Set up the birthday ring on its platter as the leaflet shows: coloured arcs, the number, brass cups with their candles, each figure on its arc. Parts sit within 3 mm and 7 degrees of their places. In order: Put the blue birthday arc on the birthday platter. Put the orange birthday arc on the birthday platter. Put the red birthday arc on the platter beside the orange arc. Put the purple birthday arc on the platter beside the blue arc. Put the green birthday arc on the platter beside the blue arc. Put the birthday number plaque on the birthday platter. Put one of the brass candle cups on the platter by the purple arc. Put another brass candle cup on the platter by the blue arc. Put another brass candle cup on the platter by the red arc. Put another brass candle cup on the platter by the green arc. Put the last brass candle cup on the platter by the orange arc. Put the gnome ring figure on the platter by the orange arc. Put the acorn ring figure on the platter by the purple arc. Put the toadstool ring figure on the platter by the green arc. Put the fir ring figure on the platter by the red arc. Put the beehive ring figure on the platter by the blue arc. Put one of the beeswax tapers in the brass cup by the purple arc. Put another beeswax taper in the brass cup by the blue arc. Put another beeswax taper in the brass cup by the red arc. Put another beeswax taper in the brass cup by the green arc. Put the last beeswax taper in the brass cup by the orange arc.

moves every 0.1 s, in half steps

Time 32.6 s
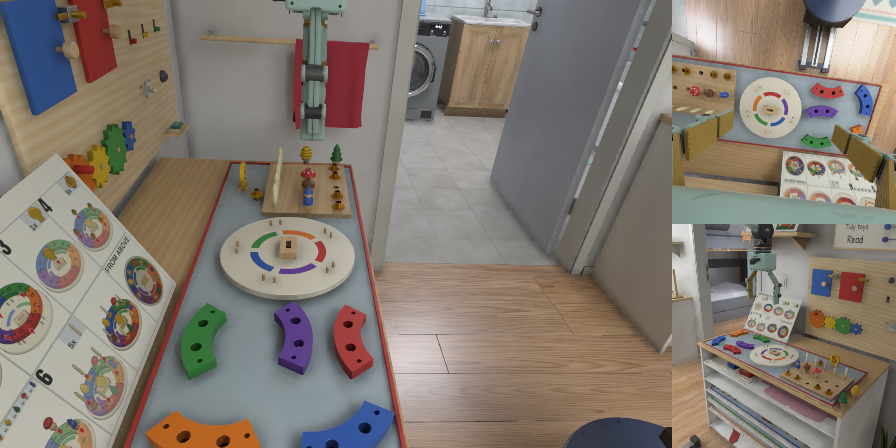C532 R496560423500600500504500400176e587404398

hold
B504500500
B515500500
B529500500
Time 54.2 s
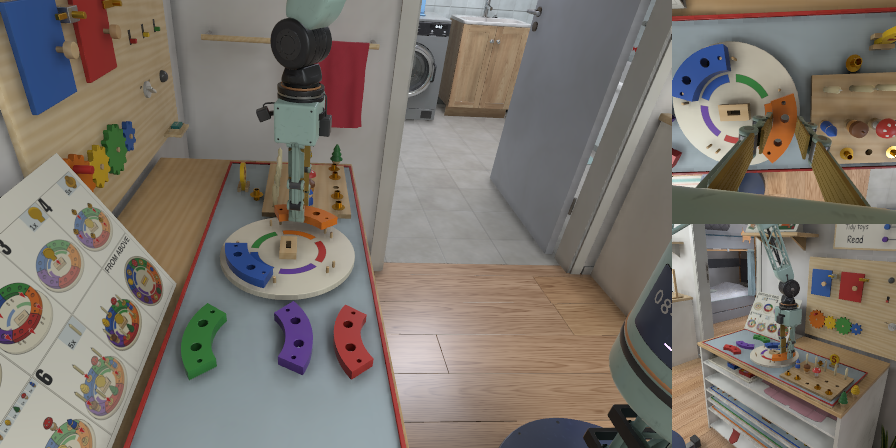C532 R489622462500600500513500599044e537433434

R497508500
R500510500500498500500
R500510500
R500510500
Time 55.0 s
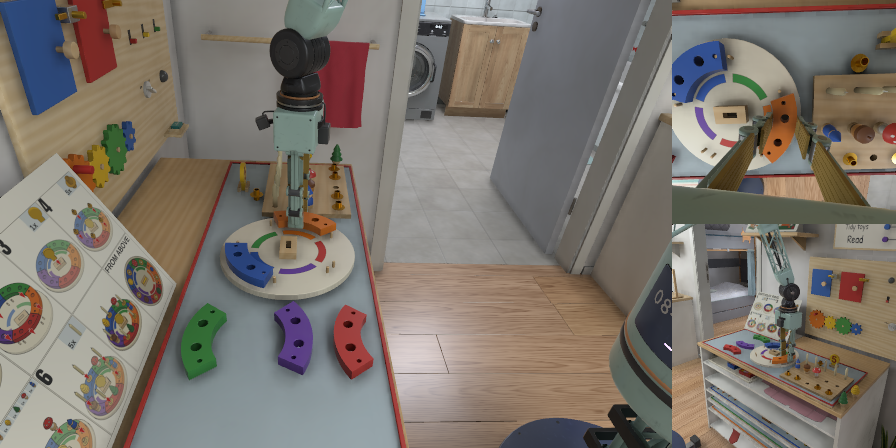C532 R489626462500600500512500599044e535437435

R502508499
hold
hold
hold
R500502500500500500514
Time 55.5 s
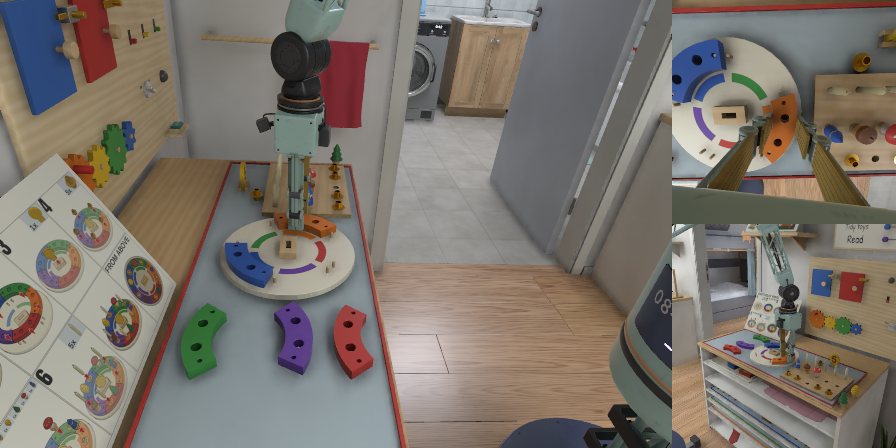C532 R489627462500600500512500599044e535437435

hold
hold
hold
hold
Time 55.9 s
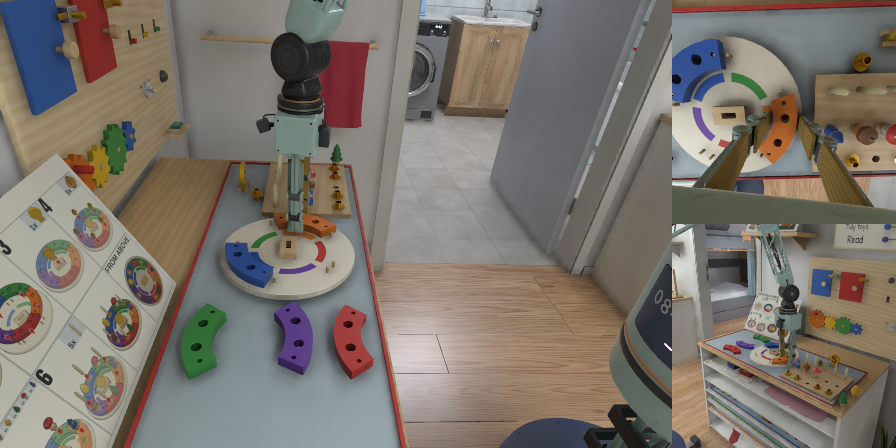C532 R489628462500600500512500599058e535437435

hold
R500498500
R500496500
R500488500
R500480500
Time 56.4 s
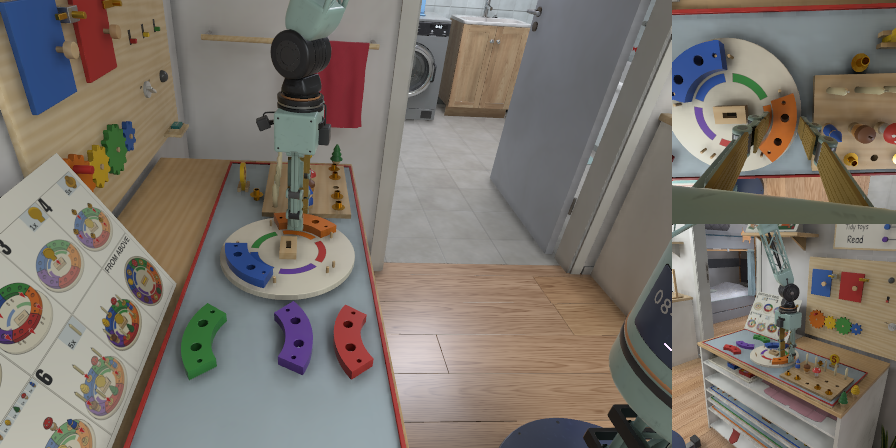C532 R489626462500600500512500599058e535436435

R501474494500498500503
R504478485500492500500
R511486464500478500500
R520494440499464498500
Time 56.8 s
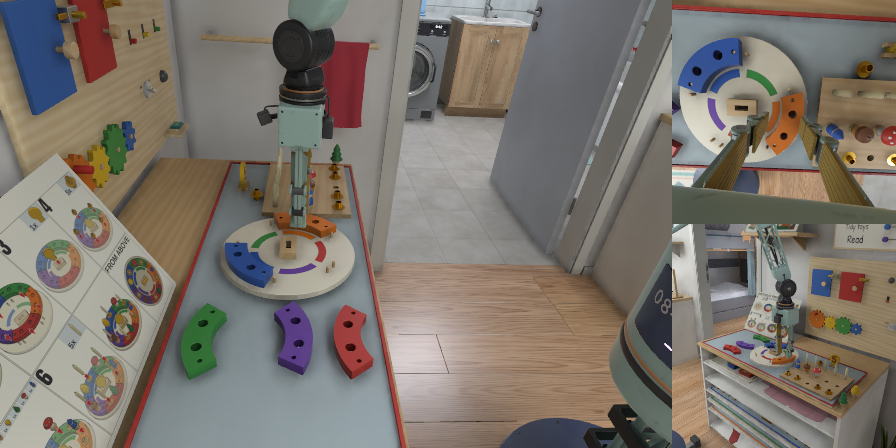C532 R491622456500600500501500600061e537432432

R527498415499450498500
R533500393499438498500
R536500381500430500500
R537500375499426498500
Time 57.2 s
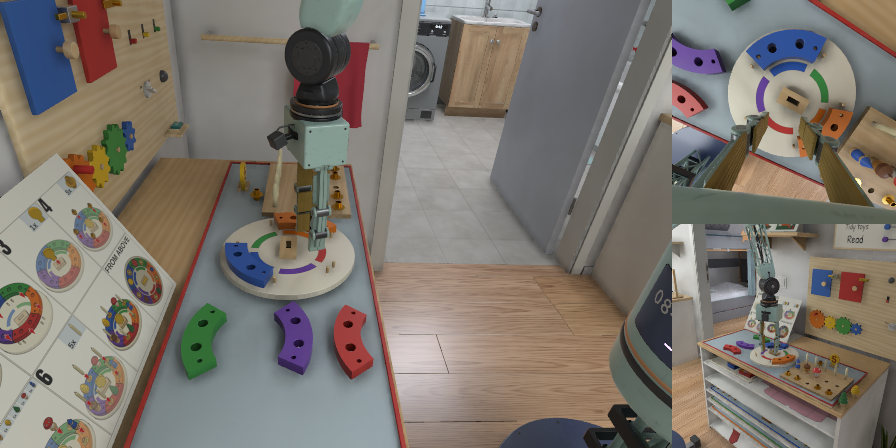C532 R498622434499600501455498589061e535426420

R540500376499426498500
R538500377498426497500
R540500376498426497500
R538502377498426497500
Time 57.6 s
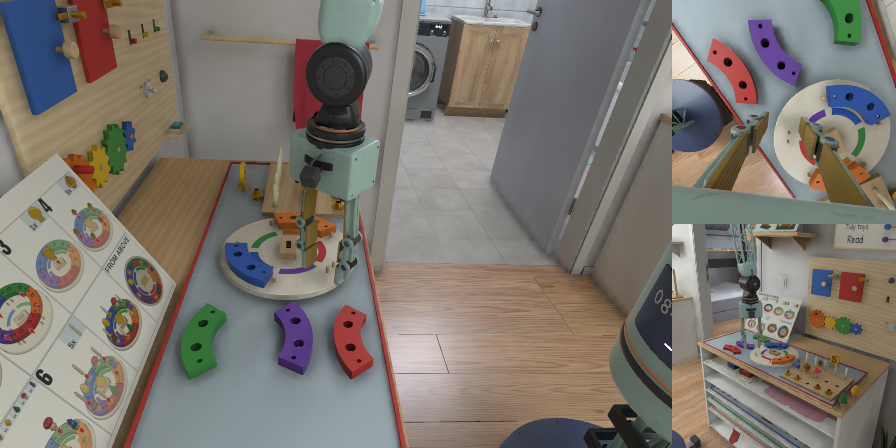C532 R506622407499600502415498553061e531422402

R539502381498428497500
R539500384498430497500
R534504398498440497500
R528508420498452497500
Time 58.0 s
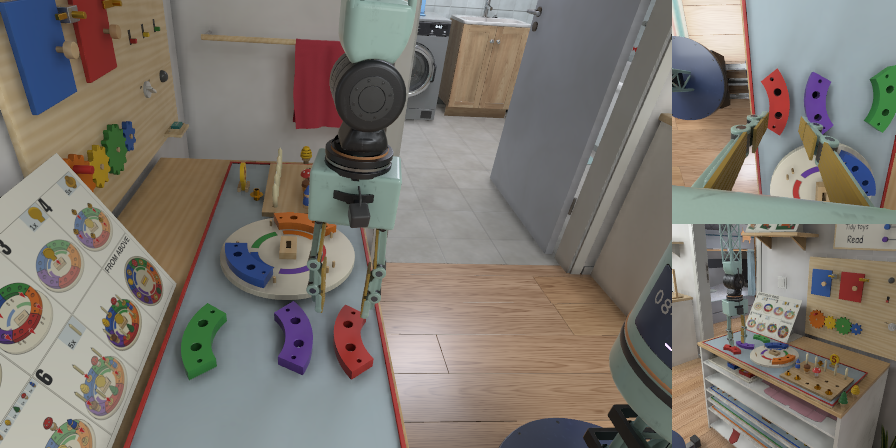C532 R513622384499600501400499507061e529420383

R519514449498468497500
R513516470499484498500
R508516487499494498500
R505512496
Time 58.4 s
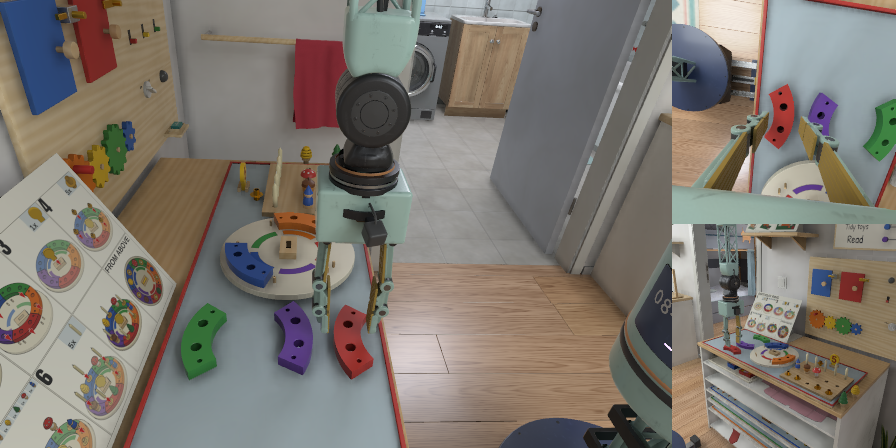C532 R515624378500600500400500495061e527422377

R504508499
R503504500500500500500
hold
hold
R500508500
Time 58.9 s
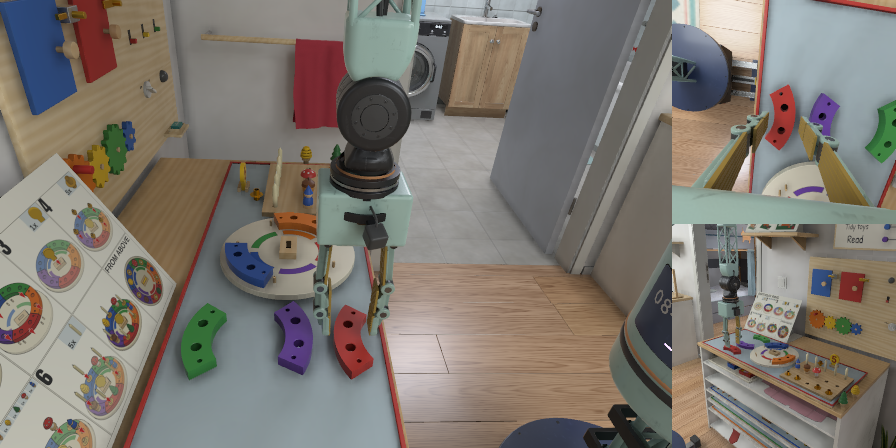C532 R515625378500600500400500495061e526423377

R500516500
R501526502
R503530500
R500526500
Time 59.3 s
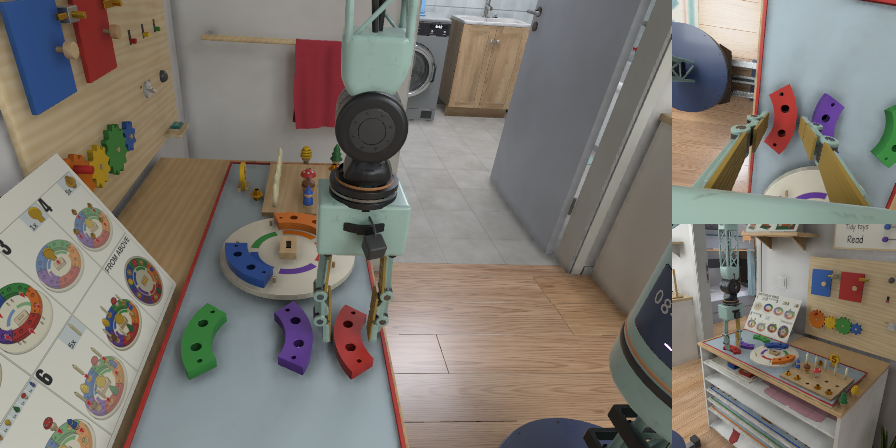C532 R515630379500600500400500495061e523427378

R499516498501500502478
R500504500
hold
R500500500
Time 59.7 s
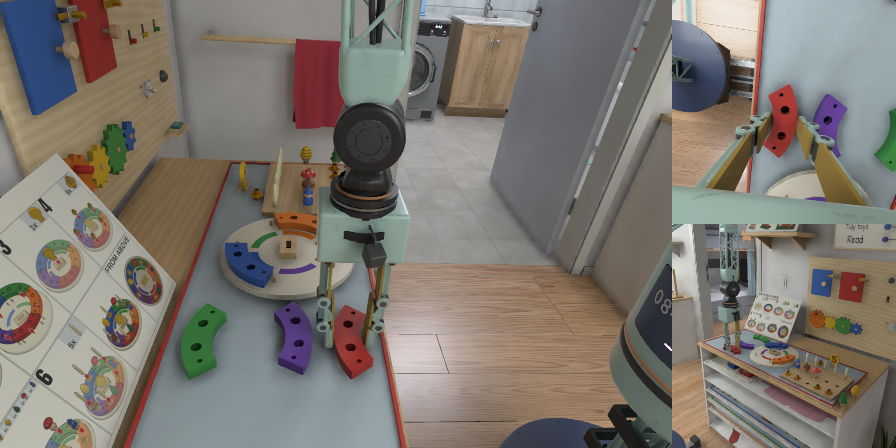C532 R515632379500600500400500495045e522429378

hold
hold
R500500500500500500490
hold
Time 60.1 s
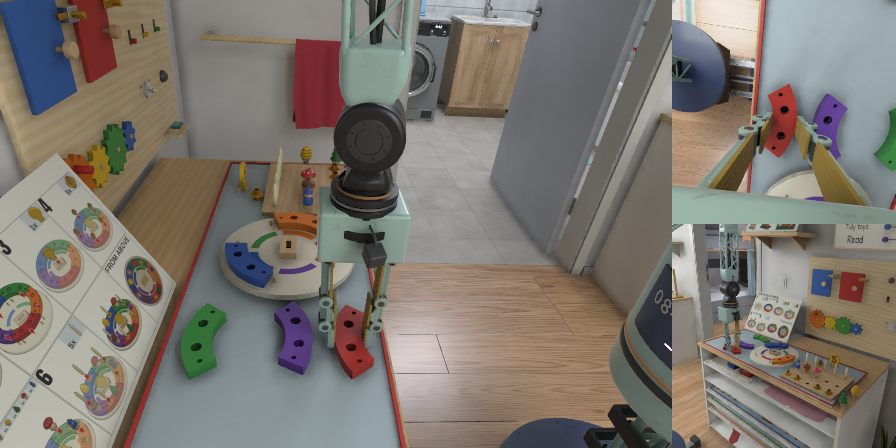C532 R515632378500600500400500495044e522429378

R500498500
R500490500
R500476503500496500500
R500454507500488500500
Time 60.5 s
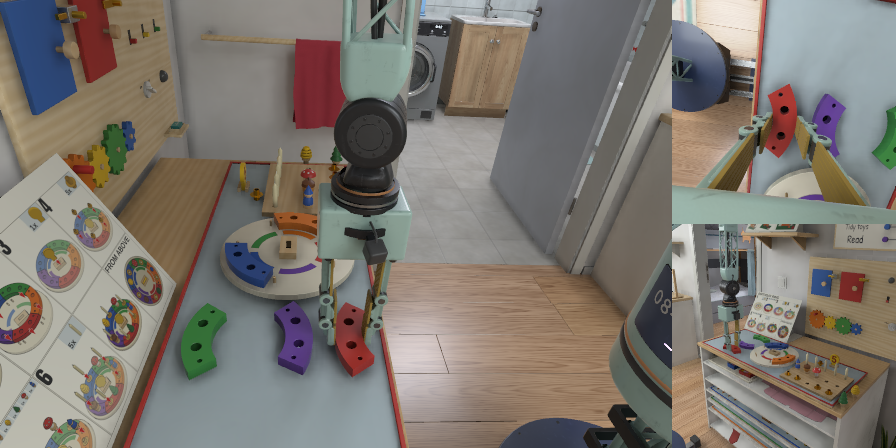C532 R515629379499600500400499494044e523427378

R500440513499478498500
R498448524499464498500
R498470534500450497500
R496488542499438498500
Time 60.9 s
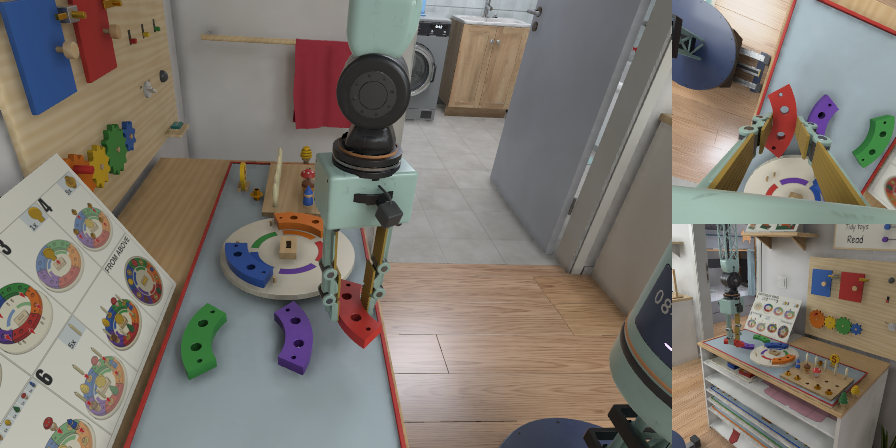C532 R515619383500600500405500469044e530418381

R496496545500432500500
R496498548500430500500
R497500547500428500500
R498500548500426500500
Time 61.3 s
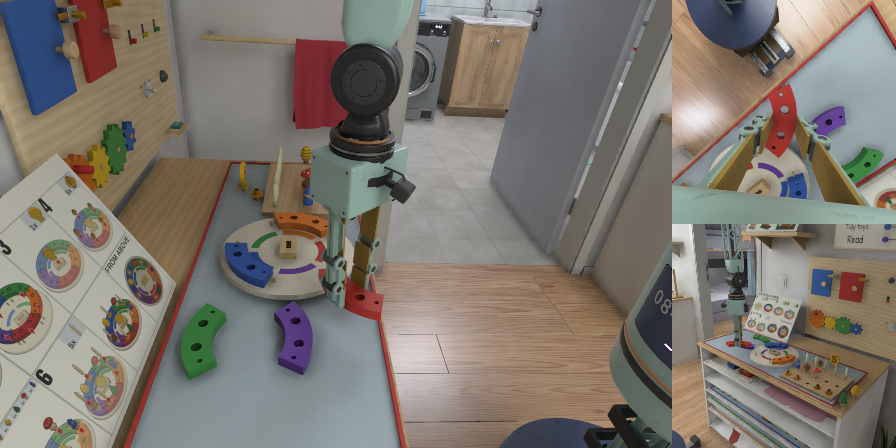C532 R514619393500600500433500426044e532418390

R497500550500426500500
R497498550500428500500
R496498548500428500500
R497500547501428502500
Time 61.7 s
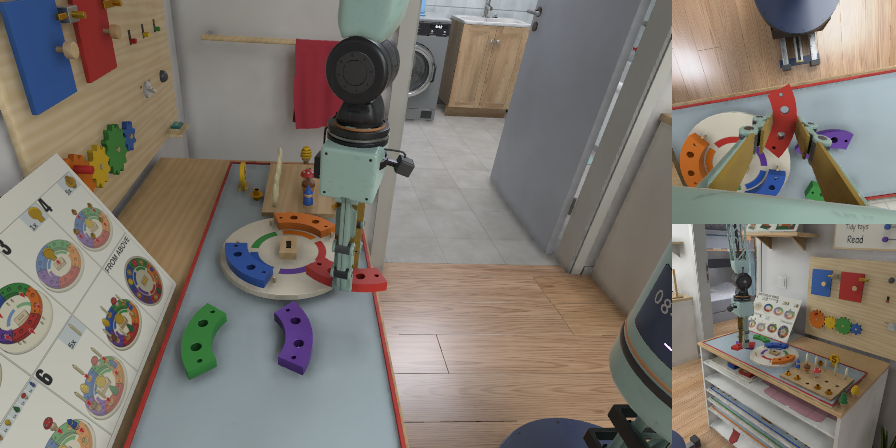C532 R514619403500600499481499402044e534418399

R498502548501428502500
R498500548501428502500
R498500548502426499500
R497500547503426500500
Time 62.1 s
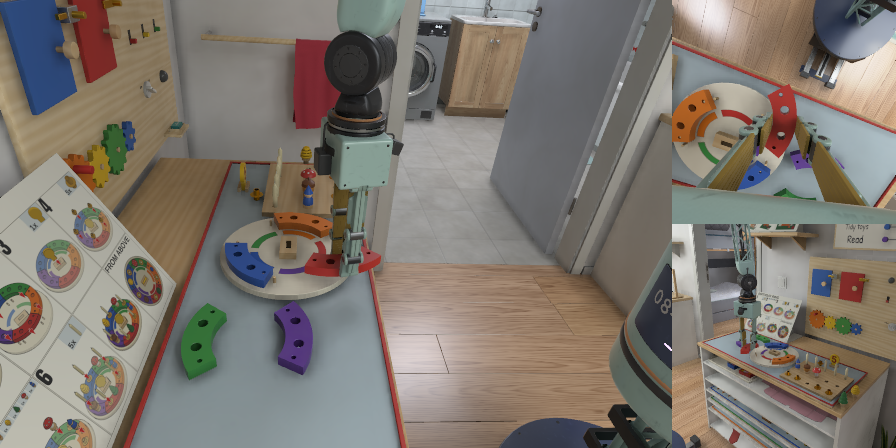C532 R513619413500600499535499406044e536419407

R498500548503428500500
R498498548501428502500
R497500550500428500500
R497500550500426500500
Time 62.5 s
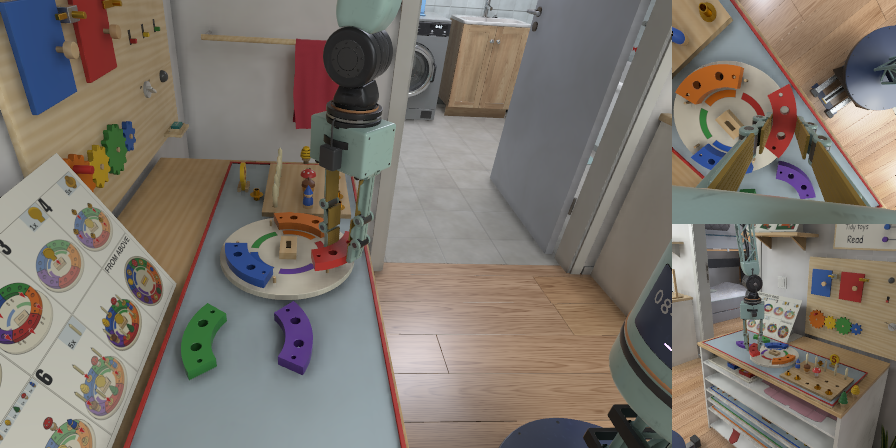C532 R513619424500600499578499438044e538419414

R497500550503426500500
R497498547503428500500
R498500541503436500500
R499502536501448502500
